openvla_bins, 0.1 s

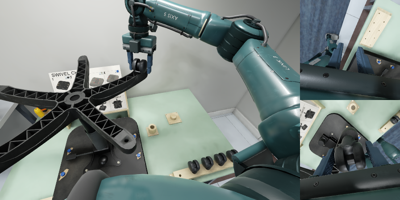R -39 -127 501, -2 75 66, 93 26 -26, 66. L -501 385 220, 0 72 69, -38 -64 67, 30. Base. Head -22 44. Camera 766, 0 -72 -69

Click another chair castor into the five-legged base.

128 126 125 128 128 128 154 128 128 128 128 128 128 69 128 128 128 128 128
